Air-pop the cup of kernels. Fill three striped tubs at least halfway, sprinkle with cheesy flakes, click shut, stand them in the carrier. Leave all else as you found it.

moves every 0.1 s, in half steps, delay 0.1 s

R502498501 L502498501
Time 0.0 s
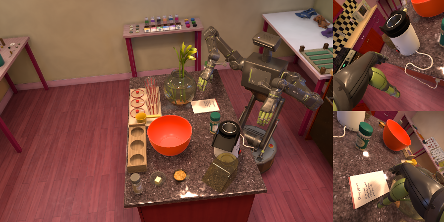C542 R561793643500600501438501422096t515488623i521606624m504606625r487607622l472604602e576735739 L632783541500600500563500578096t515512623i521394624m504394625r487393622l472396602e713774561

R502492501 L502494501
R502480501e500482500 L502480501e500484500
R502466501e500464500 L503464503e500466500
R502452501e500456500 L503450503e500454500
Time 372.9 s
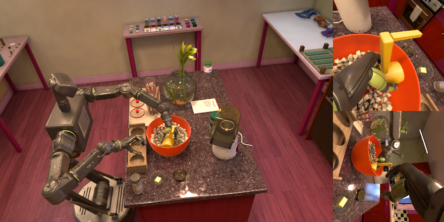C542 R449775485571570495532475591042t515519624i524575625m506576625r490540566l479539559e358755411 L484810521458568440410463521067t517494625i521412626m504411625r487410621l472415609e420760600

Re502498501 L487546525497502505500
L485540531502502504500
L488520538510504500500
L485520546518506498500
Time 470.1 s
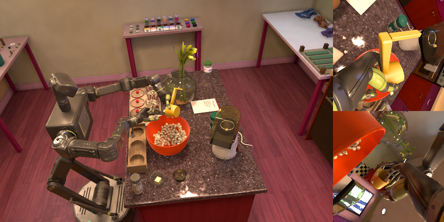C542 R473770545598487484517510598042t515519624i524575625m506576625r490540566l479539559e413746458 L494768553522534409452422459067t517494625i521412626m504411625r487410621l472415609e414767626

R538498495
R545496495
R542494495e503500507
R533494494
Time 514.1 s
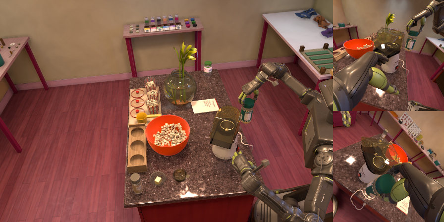C542 R608753544500600500403500474057t515511624i524582625m506582625r490543556l478541551e668743605 L588772454551568553557520420092t515507625i521400625m504400625r488399621l472400604e633781374

B498502498
B497504497
R506496499 B496505497
B495506496
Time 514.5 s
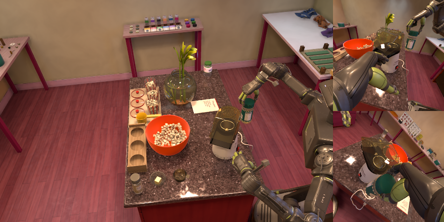C542 R608753544500600500403500475057t515511624i524582625m506582625r490543556l478541551e669743604 L588772454551568553556520420092t515507625i521400625m504400625r488399621l472400604e633781374

B495506495
B495507494
B494508494
B493508494
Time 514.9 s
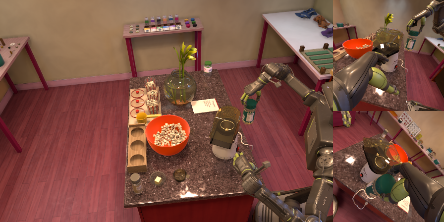C542 R611753541500600500403500476057t515511624i524582625m506582625r490543556l478541551e672743602 L589772452552568552555520419092t515507625i521400625m504400625r488399621l472400604e633781371

B494508495
B494508495
B494508494
B494507494
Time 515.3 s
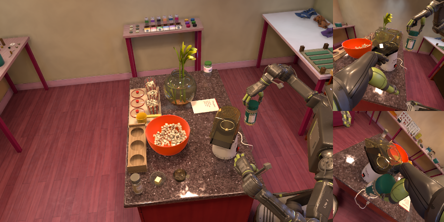C542 R613753539500600500403500478057t515511624i524582625m506582625r490543556l478541551e675743598 L590772450553568551554520418092t515507625i521400625m504400625r488399621l472400604e632781368

B495506495
B496505496
R503498503 B497504497
B497503498
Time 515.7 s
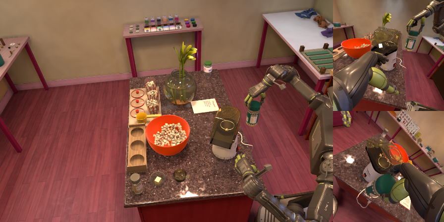C542 R615753537500600500402500479057t515511624i524582625m506582625r490543556l478541551e678743595 L591772448553568550552520417092t515507625i521400625m504400625r488399621l472400604e632781366

B498502499
hold
B500501499
B499502499
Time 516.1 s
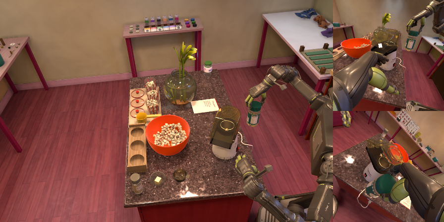C542 R616753536500600500402500480057t515511624i524582625m506582625r490543556l478541551e679743594 L591772447554568550552520417092t515507625i521400625m504400625r488399621l472400604e632781365

B498503498
B496504497
B495505496
B495506495
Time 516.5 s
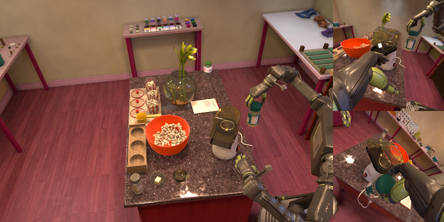C542 R616753535500600500402500480057t515511624i524582625m506582625r490543556l478541551e680743593 L591772447554568550552520417092t515507625i521400625m504400625r488399621l472400604e631781364

B495507495
B494508494
B494508494
B494508494
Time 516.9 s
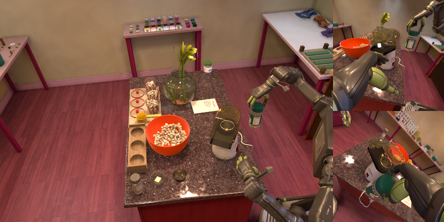C542 R619753533500600500402500482057t515511624i524582625m506582625r490543556l478541551e683743589 L592772445555568549550520416092t515507625i521400625m504400625r488399621l472400604e631781362

B494508495
B494508494
B494507494
B494506495
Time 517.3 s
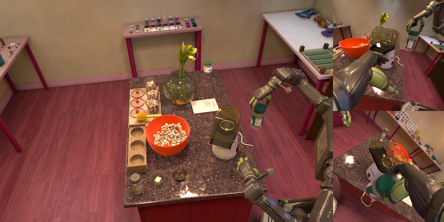C542 R621753530500600500401500484057t515511624i524582625m506582625r490543556l478541551e687743586 L593772443556568548549520415092t515507625i521400625m504400625r488399621l472400604e630781359

B495506496
B496505497
B497504497
hold
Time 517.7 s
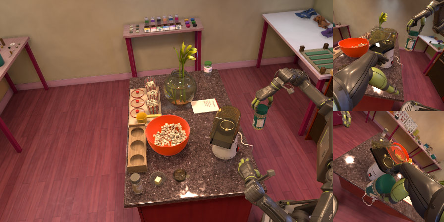C542 R623753528500600500401500485057t515511624i524582625m506582625r490543556l478541551e689743583 L594772441556568547548520414092t515507625i521400625m504400625r488399621l472400604e630781357

B499501499
hold
B499502499
B498503498
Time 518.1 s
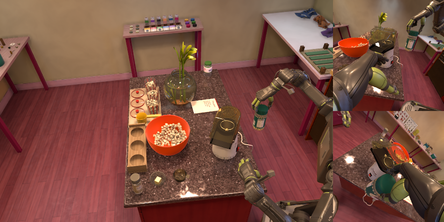C542 R623753528500600500401500485057t515511624i524582625m506582625r490543556l478541551e690743582 L594772441556568547547520414092t515507625i521400625m504400625r488399621l472400604e629781357

B497504497
B496504497
B496506496
B495507495
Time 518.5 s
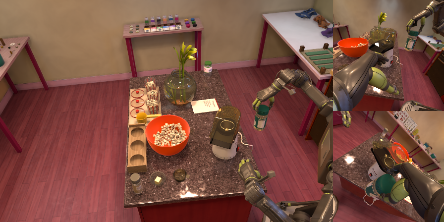C542 R624753527500600500401500486057t515511624i524582625m506582625r490543556l478541551e691743580 L594772440557568546547520414092t515507625i521400625m504400625r488399621l472400604e629781355

B494507494
B494507494
B494508494
B494508494
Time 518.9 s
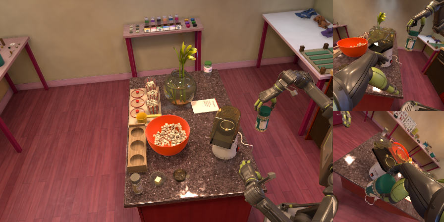C542 R626753524500600500401500488057t515511624i524582625m506582625r490543556l478541551e694743577 L595772438558568545545520413092t515507625i521400625m504400625r488399621l472400604e628781353

B493508494
B494508495
B494507495
B495506495
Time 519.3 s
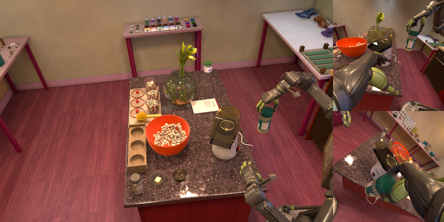C542 R628753521500600500401500489057t515511624i524582625m506582625r490543556l478541551e697743573 L595772436558568544544520412092t515507625i521400625m504400625r488399621l472400604e628781350

B496506496
B497505497
B497503498
B498502498
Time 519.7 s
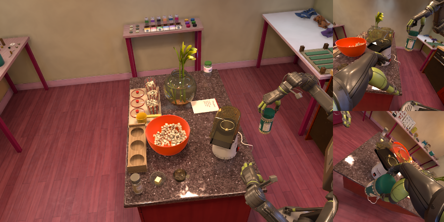C542 R630753519500600500400500491057t515511624i524582625m506582625r490543556l478541551e700743570 L596772434559568544543520412092t515507625i521400625m504400625r488399621l472400604e627781348

hold
B499501499
B498502499
B497504497
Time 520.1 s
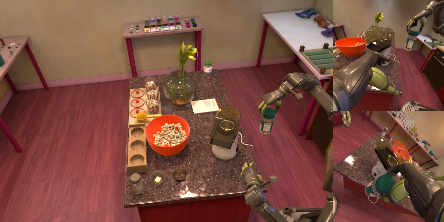C542 R630753519500600500400500491057t515511624i524582625m506582625r490543556l478541551e700743569 L596772434559568544542520412092t515507625i521400625m504400625r488399621l472400604e627781348

B496506496
B495507495
B494507495
B494507494
